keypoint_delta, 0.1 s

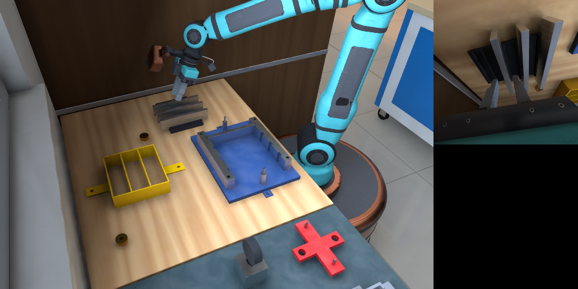R -142 693 1059, -36 92 -16, 40 0 -92, 31. Camera 765, 0 66 75, 100 0 0

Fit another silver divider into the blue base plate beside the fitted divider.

R496525496500500501500500501
